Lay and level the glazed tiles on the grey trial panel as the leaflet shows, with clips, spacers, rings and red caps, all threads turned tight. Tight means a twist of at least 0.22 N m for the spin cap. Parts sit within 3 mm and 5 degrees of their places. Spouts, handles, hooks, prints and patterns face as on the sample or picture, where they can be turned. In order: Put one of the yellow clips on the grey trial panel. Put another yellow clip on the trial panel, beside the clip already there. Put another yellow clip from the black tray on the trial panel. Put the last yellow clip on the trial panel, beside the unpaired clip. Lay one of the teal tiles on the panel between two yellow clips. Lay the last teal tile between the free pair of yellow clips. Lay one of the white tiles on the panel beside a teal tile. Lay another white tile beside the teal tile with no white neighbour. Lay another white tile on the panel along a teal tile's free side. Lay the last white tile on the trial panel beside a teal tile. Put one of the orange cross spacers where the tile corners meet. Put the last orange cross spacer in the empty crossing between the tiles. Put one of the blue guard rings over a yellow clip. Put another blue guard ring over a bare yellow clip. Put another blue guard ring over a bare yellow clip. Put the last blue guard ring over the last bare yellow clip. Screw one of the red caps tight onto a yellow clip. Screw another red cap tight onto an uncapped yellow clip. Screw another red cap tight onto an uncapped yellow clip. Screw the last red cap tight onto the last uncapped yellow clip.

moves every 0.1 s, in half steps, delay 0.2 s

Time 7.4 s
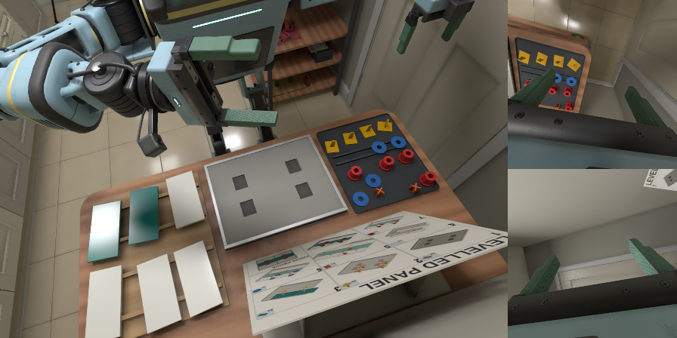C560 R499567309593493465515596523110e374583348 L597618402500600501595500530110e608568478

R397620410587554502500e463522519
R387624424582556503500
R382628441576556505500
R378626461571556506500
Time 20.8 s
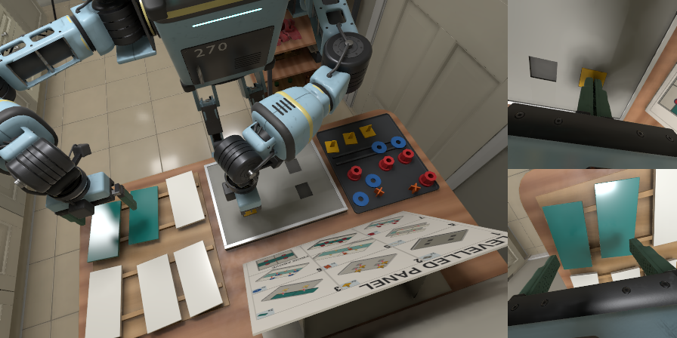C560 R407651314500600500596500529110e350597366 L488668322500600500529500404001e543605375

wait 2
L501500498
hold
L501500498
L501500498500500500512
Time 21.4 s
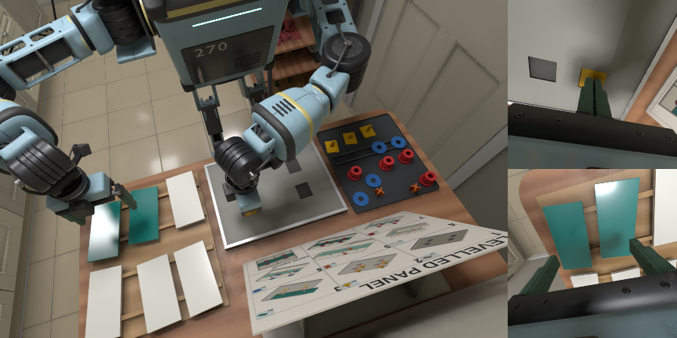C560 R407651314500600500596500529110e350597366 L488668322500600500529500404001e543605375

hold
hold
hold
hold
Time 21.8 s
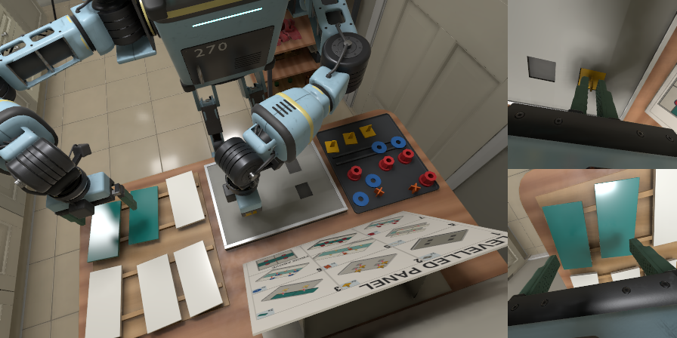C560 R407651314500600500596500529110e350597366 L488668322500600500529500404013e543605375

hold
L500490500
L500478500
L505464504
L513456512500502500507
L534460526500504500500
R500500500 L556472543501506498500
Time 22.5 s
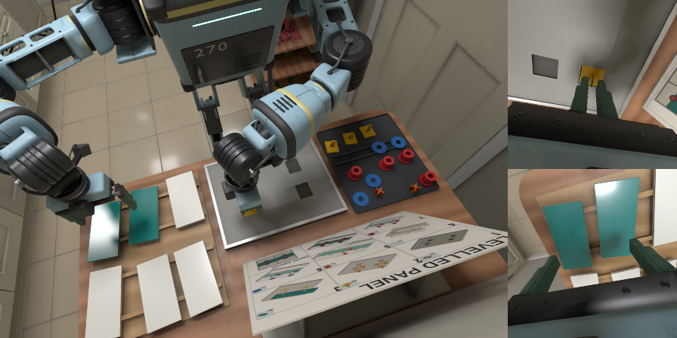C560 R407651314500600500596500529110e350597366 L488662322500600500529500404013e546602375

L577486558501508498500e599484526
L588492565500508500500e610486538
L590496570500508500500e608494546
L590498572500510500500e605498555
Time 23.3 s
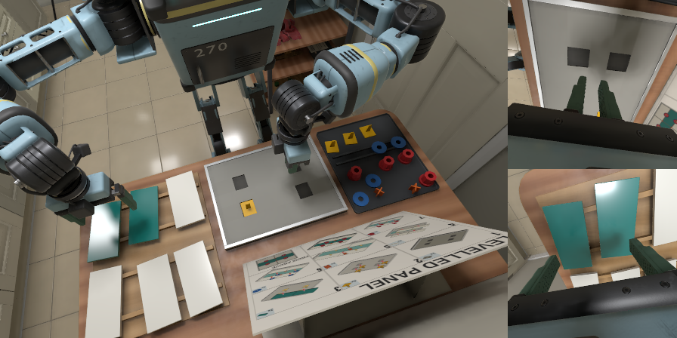C560 R407651314500600500596500529110e350597366 L520657347500600500517500401020e586598393

L587520567500508500500
L584520564500508500500e565502585
L566516552502508499500
L546510536
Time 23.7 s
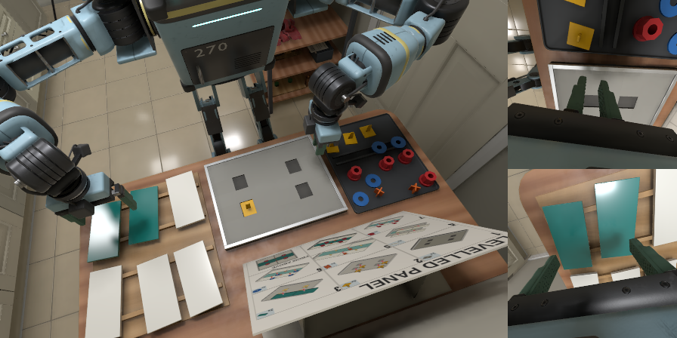C560 R407651314500600500596500529110e350597366 L539661362500600499510499401020e602600411

L524506517
L509502505500500500500
hold
hold
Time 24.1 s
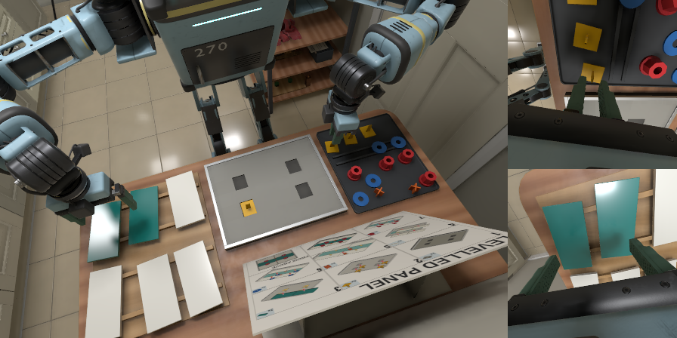C560 R407651314500600500596500529110e350597366 L548663369500600500508500400020e607601418

L498506499
L498514499
L499526498
L499532498
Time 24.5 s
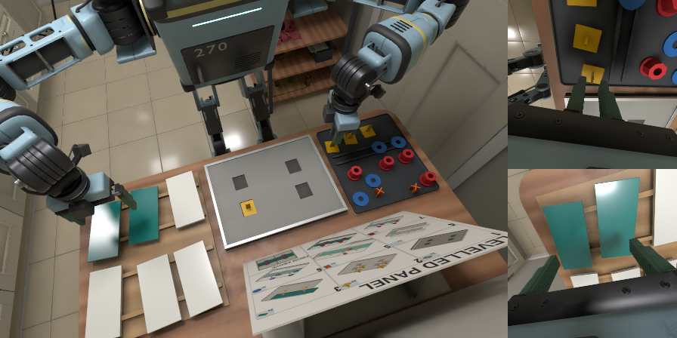C560 R407651314500600500596500529110e350597366 L548664369500600500507500400020e607601418

L498526499
L498514499
L500504500
L500502500
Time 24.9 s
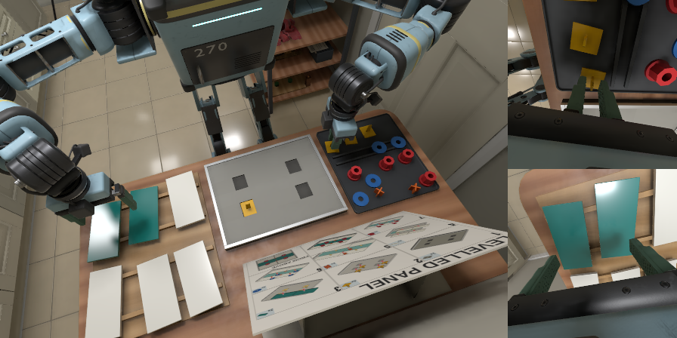C560 R407651314500600500596500529110e350597366 L548670368500600500507500400020e606604417

L500500500500500500480
hold
hold
hold
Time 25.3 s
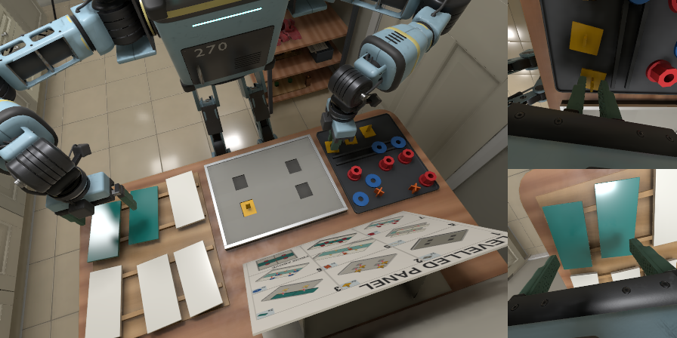C560 R407651314500600500596500529110e350597366 L548670368500600500508500400010e606604417

hold
hold
L500492500
L498482499
L494466498
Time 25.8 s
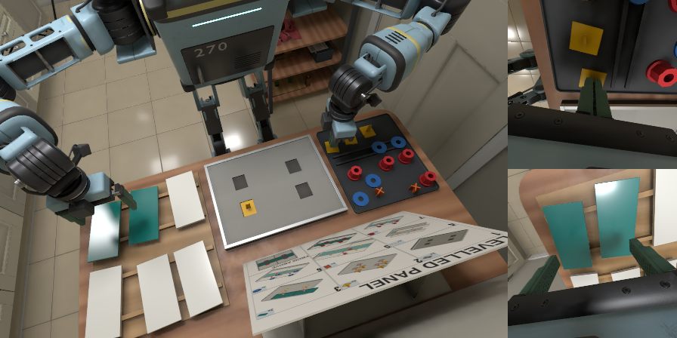C560 R407651314500600500596500529110e350597366 L548669368500600500507500400001e606604417

L487458496
L463462485500496500500
L437474474500494500500e463484441
L414486465500492500500e447488424
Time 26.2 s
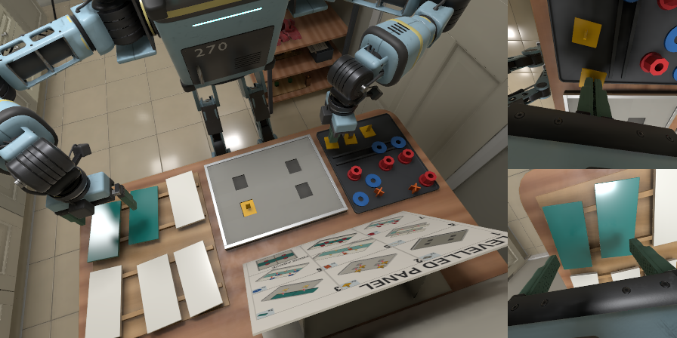C560 R407651314500600500596500529110e350597366 L544662367500600500509500400001e604601414

L401492459500490500500e433494416
L396496457500490500500e424500418
L396496458500490500500e418502424
L396500458499490502500e412504431
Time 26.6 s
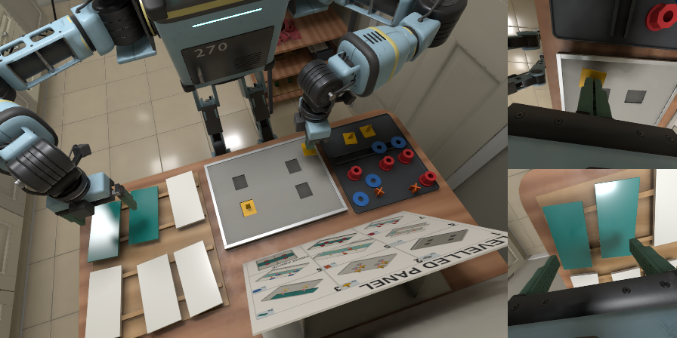C560 R407651314500600500596500529110e350597366 L524659358501600500515500401001e590599397

L396504458499490502500e409506439
L398508458500490500500e405506446
L398508458500490500500e401508453
L405510462499492502500e407508463
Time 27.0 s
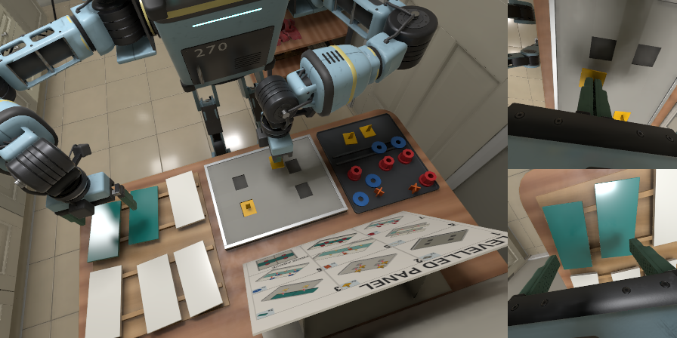C560 R407651314500600500596501529110e350597366 L501660349501600500523500403001e570600383

L414512465499492502500
L441518475
L467518486
L488516492498498499500
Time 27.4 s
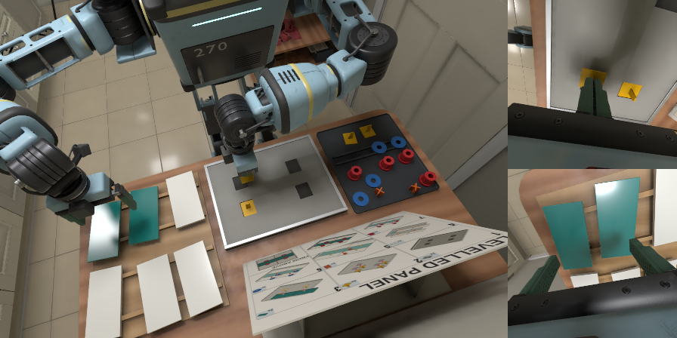C560 R407651314500600500596500529110e350597366 L484663342500600501528501404001e552602377

L497510497
L500506500
hold
hold
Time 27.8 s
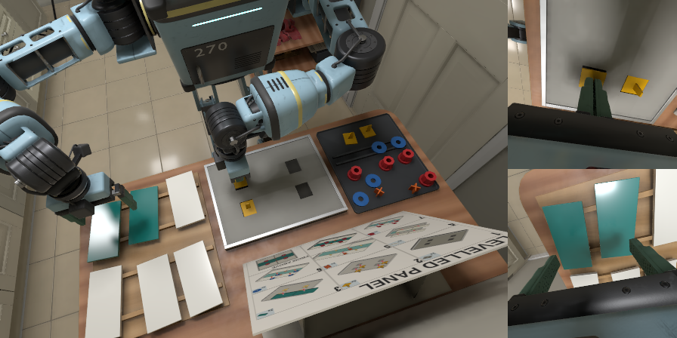C560 R407651314500600500596500529110e350597366 L482665341501600500529500404001e550604376

L502500501
hold
L500502500
L500506500
L500510500
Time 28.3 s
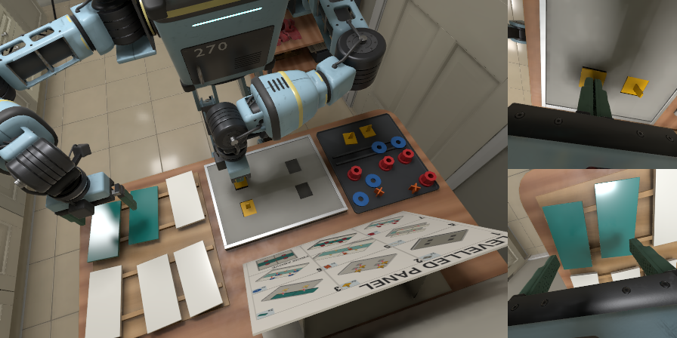C560 R407651314500600500596500529110e350597366 L482665341501600500529500404001e550604376

L500512500
L500510500
L500508500
hold
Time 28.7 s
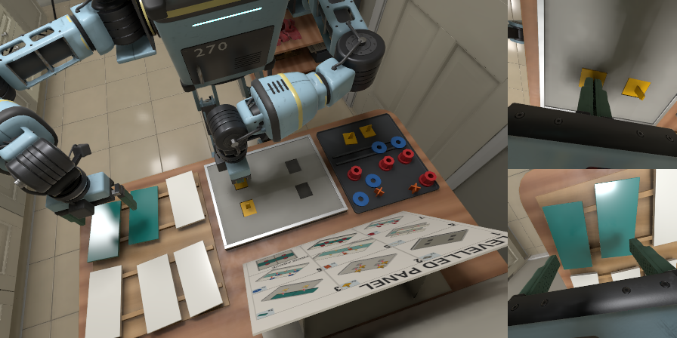C560 R407651314500600500596500529110e350597366 L482668341501600500529500404001e550605376

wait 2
L499500502
hold
L499500502499500502512
hold
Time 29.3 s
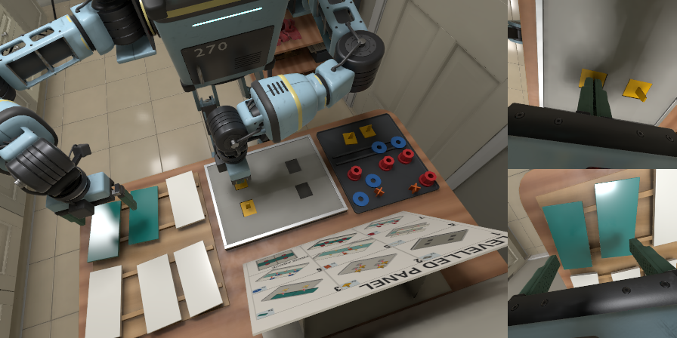C560 R407651314500600500596500529110e350597366 L482668341501600500529500404001e550605376

hold
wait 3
L500490500
L500480500
L505464504
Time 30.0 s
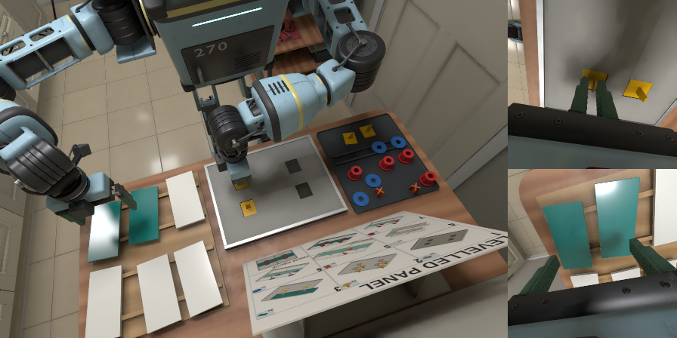C560 R407651314500600500596500529110e350597366 L482668341500600500529500404013e551605376

L515456506501502498507
L539460515500504500500e540472507
L567474528500506500500e568480517
L589486536502506501500e593490533
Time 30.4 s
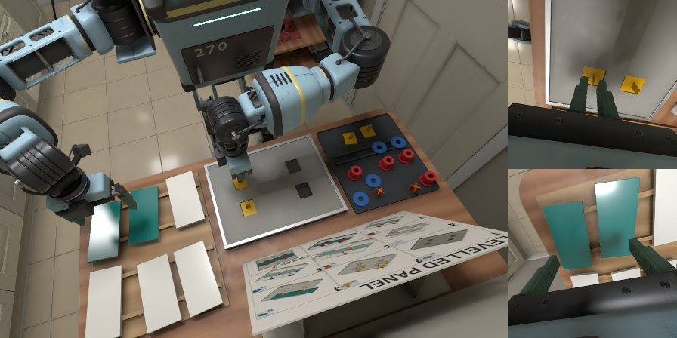C560 R407651314500600500596500529110e350597366 L484660342500600500528500404020e555600377

L600492541500508500500e598494543
L604496544500508500500e602496552
L604500544502508499500e596498557
L604500543502508499500e590498563
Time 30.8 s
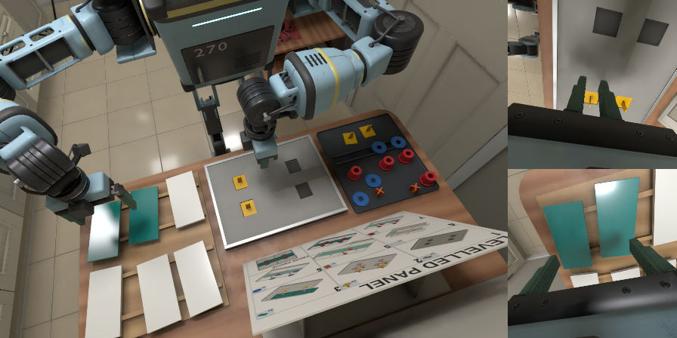C560 R407651314500600500596500529110e350597366 L503657350500600499523499403020e576599386

L606504543501510498500e586500570
L606510543500510500500e583502580
L604516542500508500500
L604516543501508498500
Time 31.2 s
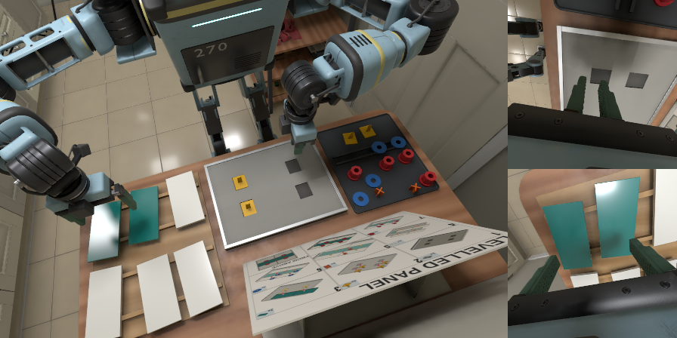C560 R407651314500600500596500529110e350597366 L526658360500600500516500401020e595599401

L602518542501508498500
L599518541500508500500
L593518539500508500500
L571512529e528496568
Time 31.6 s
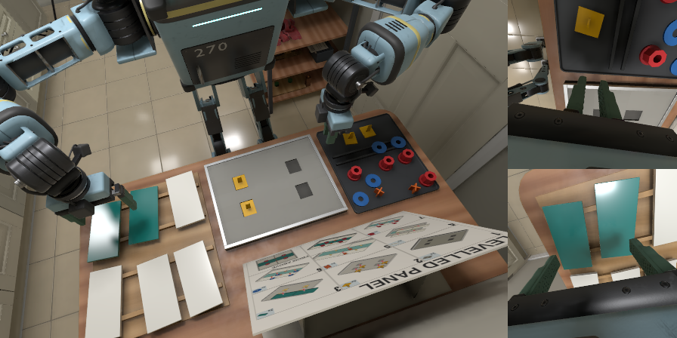C560 R407651314500600500596500529110e350597366 L548661369500600500510500401020e608601422

L545506517501502498500
L521502508
hold
hold
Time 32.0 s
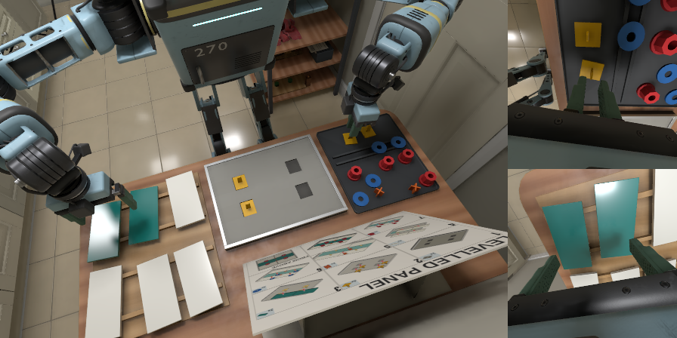C560 R407651314500600500596500529110e350597366 L562663375500600500507500400020e613600432

hold
hold
L498506499
L498514499
L498526499
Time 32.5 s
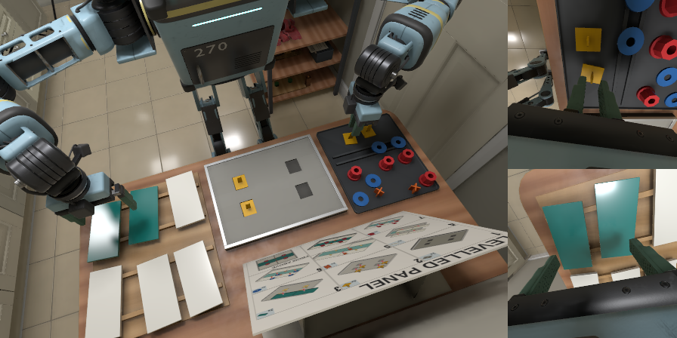C560 R407651314500600500596500529110e350597366 L562663375500600500507500400020e613600432

L500532500
L500526500
L500514500
hold
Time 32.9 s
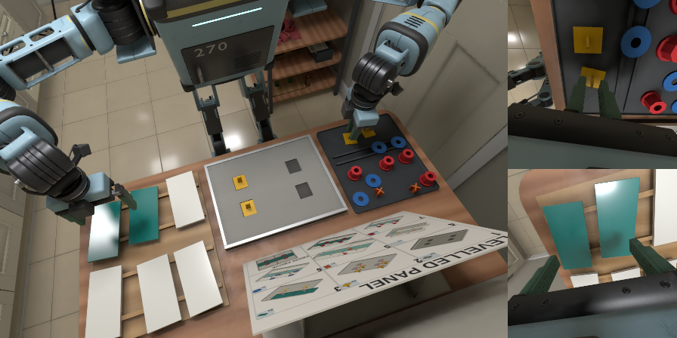C560 R407651314500600500596500529110e350597366 L561669375500600500507500400020e612603432

hold
L500500500500500500480
hold
hold
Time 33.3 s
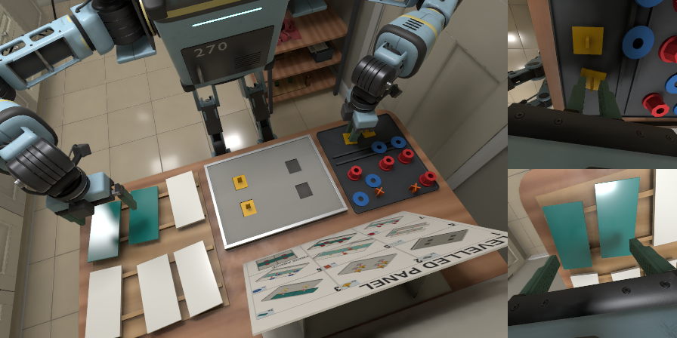C560 R407651314500600500596500529110e350597366 L561670375500600500507500400018e612603432

hold
hold
hold
L500492500
L500482500
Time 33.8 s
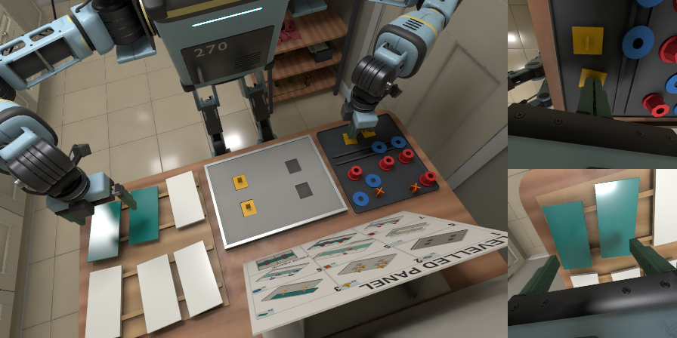C560 R407651314500600500596500529110e350597366 L561670375500600500507500400001e612603432

L497468497
L492458491500498500500
L475460472500496500500
L458472452502494501500
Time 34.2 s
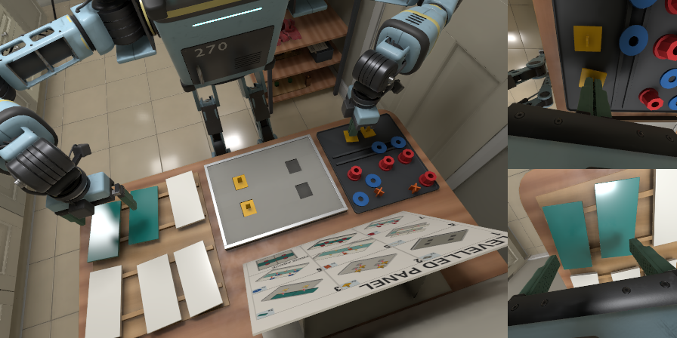C560 R407651314500600500596500529110e350597366 L561664374500600500508500400001e612601431

L442484435502490501500e464488417
L432490424500488500500
L427496421500488500500
L426500418499488502500
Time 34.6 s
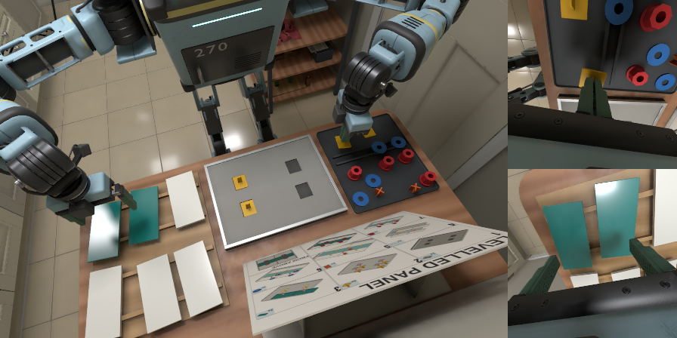C560 R407651314499600500596501529110e350597366 L549660361500600501514501401001e605599414

L428506419499488502500
L429510421498488499500e426502425
L434512427498488499500
L442514435498490499500
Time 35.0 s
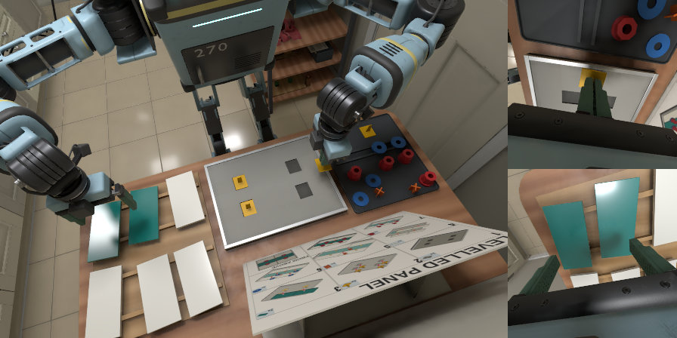C560 R407651314500600500596501529110e350597366 L534661344500600501523501403001e590600396

L459518455500492500500
L478518475
L493516490
L499512498
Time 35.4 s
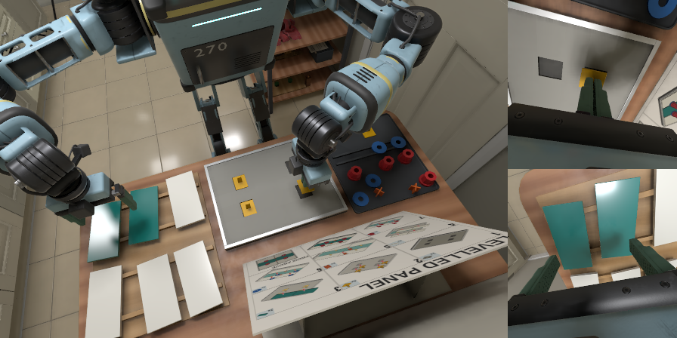C560 R407651314500600500596500529110e350597366 L524664334500600501529501404001e578602388

hold
hold
hold
L502502501
L500506500499500502500
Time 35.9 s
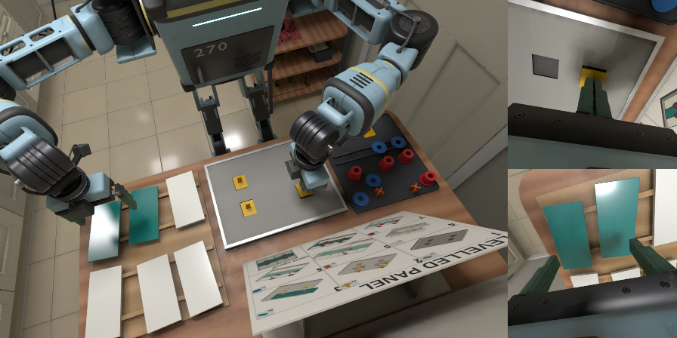C560 R407651314500600500596500529110e350597366 L524665333500600500528500404001e578603388

L500510500
L500510500
L500510500
L500510500
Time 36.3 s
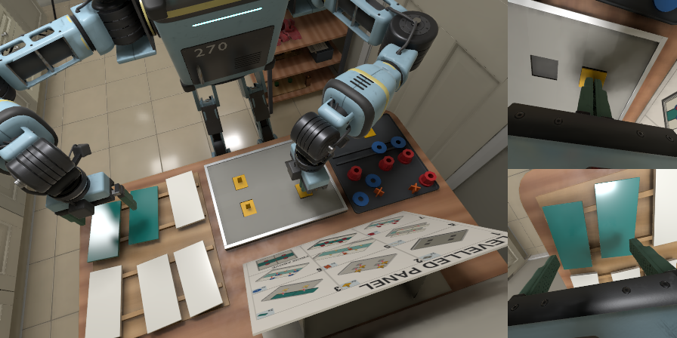C560 R407651314500600500596500529110e350597366 L524667333500600500528500404001e578604388

L500508500
L500506500
hold
hold
L502504499500498500500
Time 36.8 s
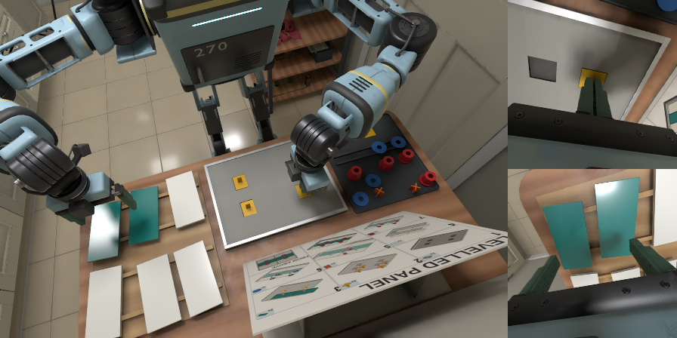C560 R407651314500600500596500529110e350597366 L524668333500600500528500404001e578605388

L502502499500496500500
L502502499500496500500
L502502499500498500512
hold
hold
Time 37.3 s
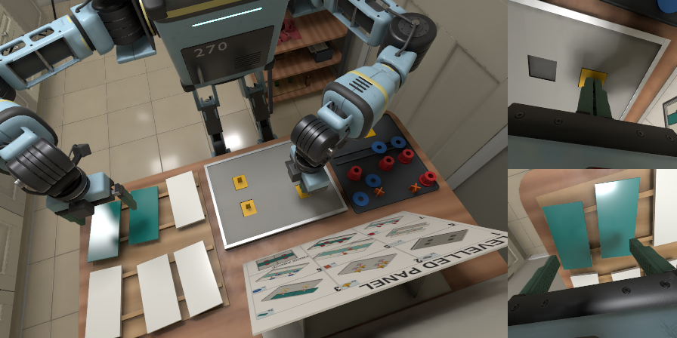C560 R407651314500600500596500529110e350597366 L524668333500600500530500405007e578605388

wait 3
L500492500
L500480500
L503466503
L510456509500500500507e513472506
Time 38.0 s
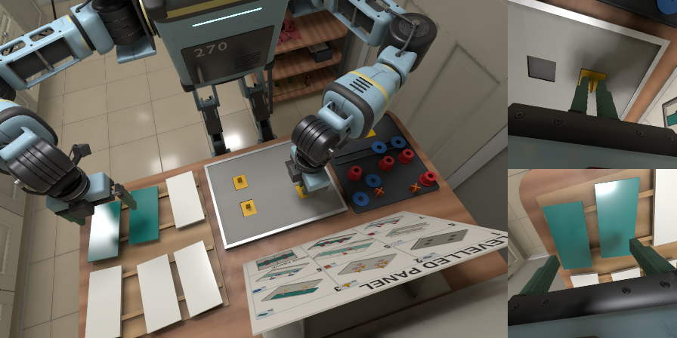C560 R407651314500600500596500529110e350597366 L525667333500600500530500405013e578604388

L526460524e530472519
L544472542e552482538
L564484560500502500500e567490555
L575492572e576494570
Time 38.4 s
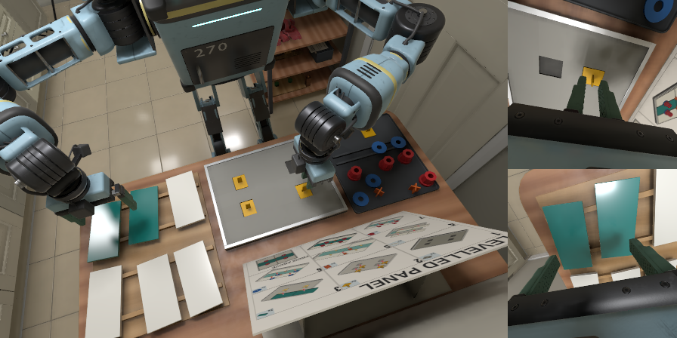C560 R407651314500600500596500529110e350597366 L527660335500600500531500405020e582600390

L578496575500502500500e573496577
L578500575
L578506575
L578510575501502498500
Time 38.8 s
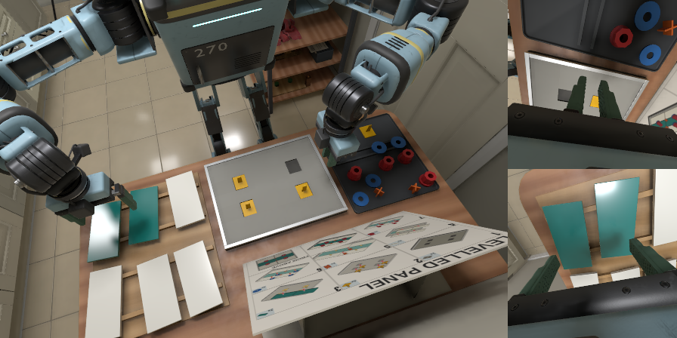C560 R407651314500600500596500529110e350597366 L544657352499600499529500404020e601599409

L577516572
L577518572502502501500
L576520570502502501500e536500600
L569518566e525498593
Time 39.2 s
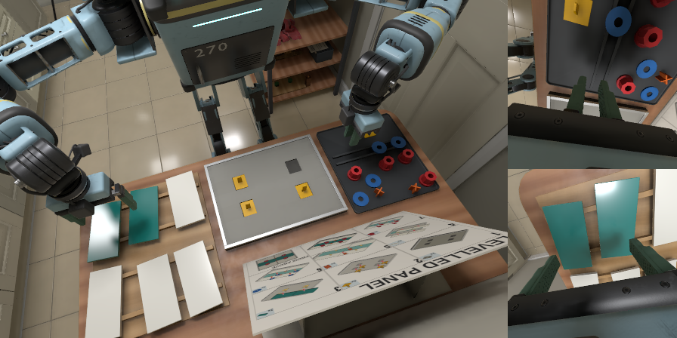C560 R407651314500600500596500529110e350597366 L561660368500600499528500404020e612600429

L551512548e516500569
L531508530
L515504513
hold
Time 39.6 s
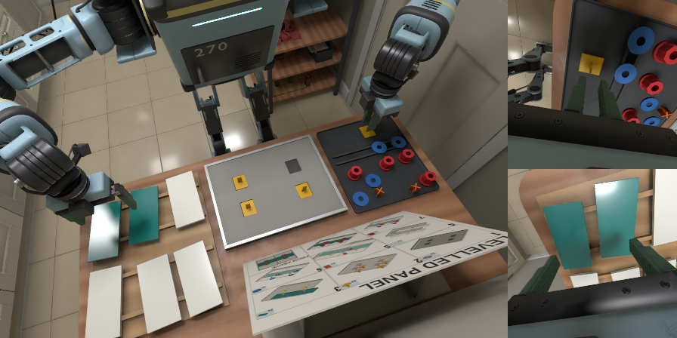C560 R407651314500600500596500529110e350597366 L574663380499600500528500404020e616600445

L500500500500502500500
hold
hold
L500506500
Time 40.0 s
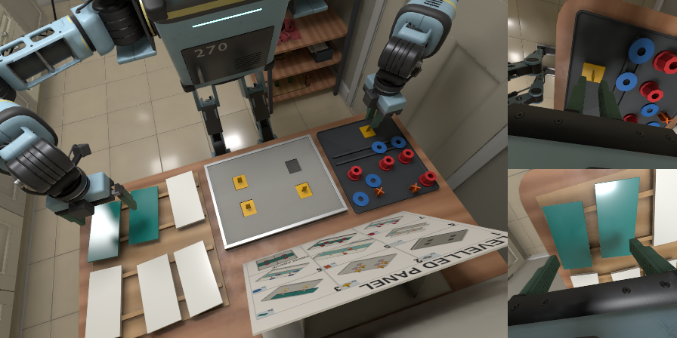C560 R407651314500600500596500529110e350597366 L575663381499600500527500404020e616600446

L501514498
L502526499
L502532499501500498500
L500526500
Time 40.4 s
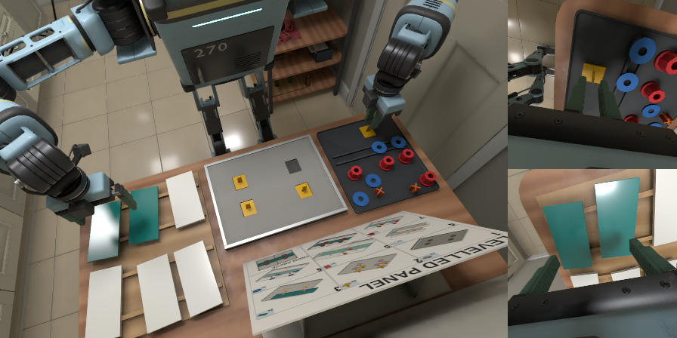C560 R407651314500600500596500529110e350597366 L575665381499600500527500404020e616601446

L500514500
L500506500
hold
hold
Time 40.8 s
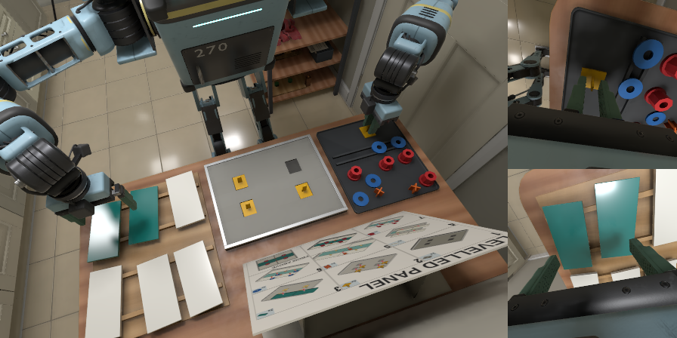C560 R407651314500600500596500529110e350597366 L575670381500600500527500404020e616603445

L500500500500500500480
hold
hold
hold
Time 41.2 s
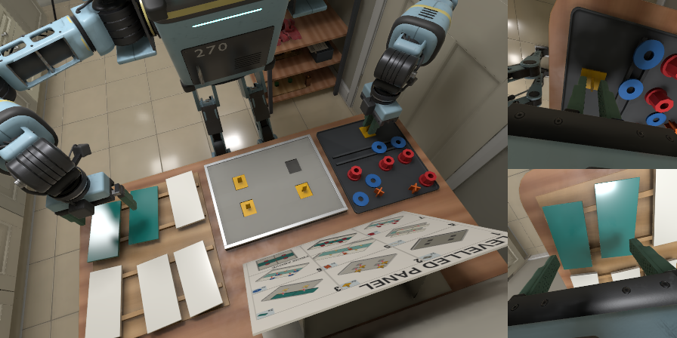C560 R407651314500600500596500529110e350597366 L575670381500600500527500404005e616603445

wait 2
L500492500
L500480500
L494466498
L485458494
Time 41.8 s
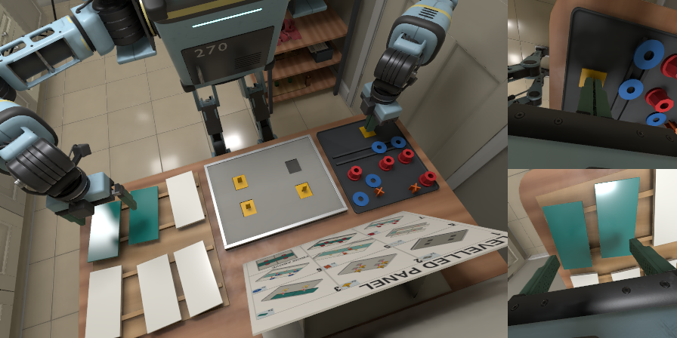C560 R407651314500600500596500529110e350597366 L575669381500600500527500404001e616602445

L462462481
L436474469500498500500e487488436
L415484457e476490410
L402492449e465496396
